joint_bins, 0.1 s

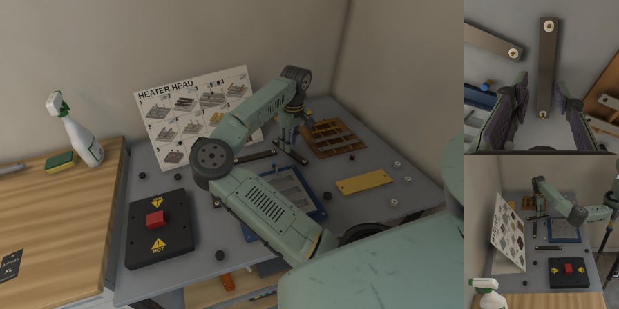R joints -42 107 81 100 72 96 98, 710 -90 904, -1 0 -100, 37 -93 -1, 36. Torso joints 578. Base. Camera 160 205 1459, 71 -10 -69, -25 -96 -11

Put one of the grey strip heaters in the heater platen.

129 127 129 128 129 128 129 76 128 128 128 128
